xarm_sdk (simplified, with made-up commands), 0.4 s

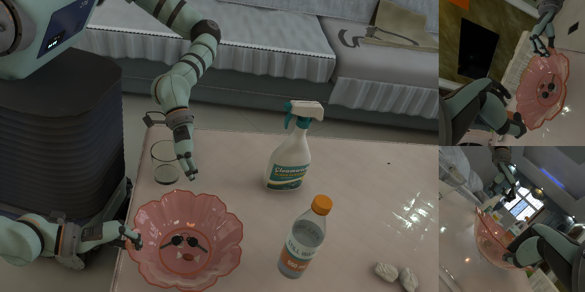R 475 -315 507, 59 26 -76, 70 31 64, 0, tips 12 32 104, 16 42 105, 3 44 105. L 550 -156 584, 43 -13 -89, -32 90 -29, 20, tips 14 -17 90, 14 -63 91, 5 -37 62. Camera 665 -659 1127, -10 75 -65, 97 22 11
right.set_servo_cartesian([474.9, -315.2, 506.8, 139.9, 0.0, 114.0])
right.set_gripper_position(0)
right.move_thumb(11.8, 32.2, 104.1)
right.move_index(16.3, 42.0, 105.4)
right.move_middle(3.5, 43.6, 105.1)
left.set_servo_cartesian([549.7, -155.9, 584.4, -161.8, 20.2, -153.7])
left.set_gripper_position(216)
left.move_thumb(13.6, -16.6, 90.3)
left.move_index(13.8, -62.7, 91.0)
left.move_middle(5.2, -36.5, 62.1)

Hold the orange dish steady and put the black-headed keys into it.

right.set_servo_cartesian([474.9, -315.4, 506.5, 139.9, 0.0, 114.0])
right.move_thumb(14.6, 48.3, 98.0)
right.move_index(16.5, 32.0, 101.3)
right.move_middle(3.7, 39.3, 103.1)
left.set_servo_cartesian([536.5, -133.0, 592.9, -157.0, 20.1, -152.0])
left.set_gripper_position(220)
left.move_thumb(13.4, -16.5, 90.3)
left.move_index(13.7, -62.2, 90.7)
left.move_middle(5.2, -36.6, 61.6)
